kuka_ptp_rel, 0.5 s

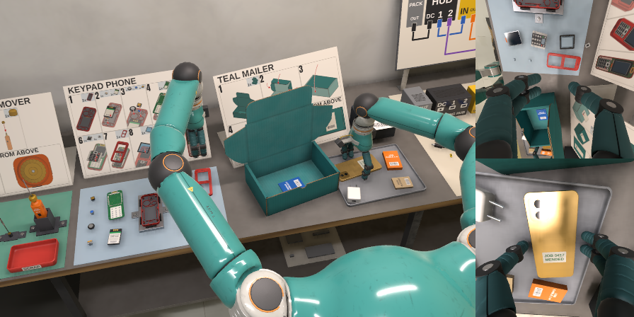R joints 107 55 -75 75 93 -86 34, 616 -192 20, 1 1 -100, 99 17 1, 82, tips 0 -50 145, 12 49 147, -12 49 146. L joints 131 58 -94 51 -70 98 20, 647 285 188, -1 0 -100, 100 -2 -1, 42, tips 0 30 145, 12 -29 146, -12 -29 146. Torso joints 381. Base. Camera -371 311 1096, 72 -9 -69, -19 -98 -6

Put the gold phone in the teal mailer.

R: PTP_REL {A1 -0.02, A2 0.02, A3 0.01, A4 0.08, A5 -0.01, A6 0.00, A7 0.05}
R: GRIP(50.4)
R: SET_thumb({thumb_x 0.0, thumb_y 17.2, thumb_z -8.4})
R: SET_index({index_x 0.0, index_y -12.4, index_z -6.2})
R: SET_middle({middle_x 0.0, middle_y -12.1, middle_z -6.2})
L: PTP_REL {A1 0.00, A2 0.08, A3 0.00, A4 0.14, A5 0.01, A6 -0.03, A7 0.06}
L: GRIP(42.5)
